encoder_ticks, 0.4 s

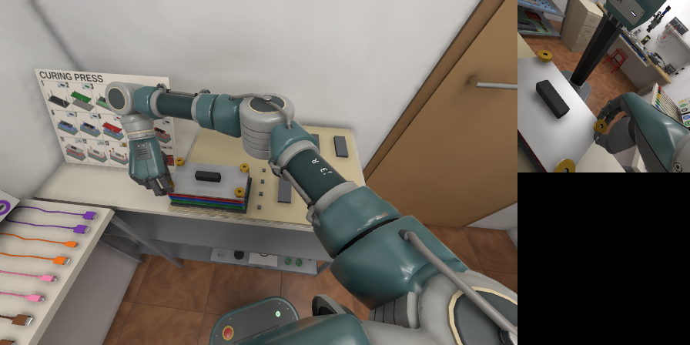R joints 84 -4 -88 53 117 -105 -115, 486 126 107, -1 0 -100, -100 7 1, 18, tips 16 30 124, 24 64 125, 6 62 124, -10 40 63, -21 39 57. Torso joints 605. Base. Head -17 53. Camera 126 -22 567, 57 -18 -80, -29 -96 0
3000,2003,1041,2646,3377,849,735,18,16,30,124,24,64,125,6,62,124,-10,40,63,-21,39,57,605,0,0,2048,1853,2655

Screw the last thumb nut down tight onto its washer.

2982,2087,1074,2756,3381,979,962,3,16,52,116,22,52,122,6,55,121,-9,40,59,-21,39,54,605,0,0,2048,1854,2655
